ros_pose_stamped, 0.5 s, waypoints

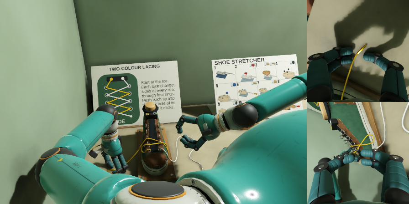R 470 -95 128, 69 52 -50, -42 -28 -86, 13, tips 0 -16 130, 12 14 131, -12 14 131. L 574 125 -1, 1 0 -100, 98 21 1, 22, tips 0 20 129, 12 -19 130, -12 -19 130. Base. Camera -125 320 613, 79 -42 -44, -49 -87 -5
right_pose: {position: {x: 0.4702, y: -0.0946, z: 0.1282}, orientation: {x: -0.769, y: 0.401, z: -0.216, w: 0.448}}
right_gripper: {position: 0.0128}
right_thumb: {thumb_x: 0.0000, thumb_y: -0.0159, thumb_z: 0.1297}
right_index: {index_x: 0.0115, index_y: 0.0140, index_z: 0.1307}
right_middle: {middle_x: -0.0115, middle_y: 0.0141, middle_z: 0.1306}
left_pose: {position: {x: 0.5740, y: 0.1248, z: -0.0011}, orientation: {x: 0.630, y: 0.776, z: 0.002, w: 0.004}}
left_gripper: {position: 0.0221}
left_thumb: {thumb_x: 0.0000, thumb_y: 0.0201, thumb_z: 0.1293}
left_index: {index_x: 0.0115, index_y: -0.0190, index_z: 0.1301}
left_middle: {middle_x: -0.0115, middle_y: -0.0191, middle_z: 0.1302}
base: {forward: 0.0000, left: 0.0000, turn_left: 0.000}

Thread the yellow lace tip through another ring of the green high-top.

right_pose: {position: {x: 0.4706, y: -0.0941, z: 0.1286}, orientation: {x: -0.769, y: 0.401, z: -0.216, w: 0.448}}
right_thumb: {thumb_x: 0.0000, thumb_y: -0.0162, thumb_z: 0.1307}
right_index: {index_x: 0.0115, index_y: 0.0138, index_z: 0.1312}
right_middle: {middle_x: -0.0115, middle_y: 0.0143, middle_z: 0.1309}
left_pose: {position: {x: 0.5741, y: 0.1254, z: -0.0033}, orientation: {x: 0.629, y: 0.778, z: 0.002, w: 0.003}}
left_gripper: {position: 0.0102}
left_thumb: {thumb_x: 0.0000, thumb_y: 0.0150, thumb_z: 0.1302}
left_index: {index_x: 0.0115, index_y: -0.0111, index_z: 0.1309}
left_middle: {middle_x: -0.0115, middle_y: -0.0112, middle_z: 0.1310}
base: {forward: -0.0001, left: 0.0003, turn_left: 0.000}
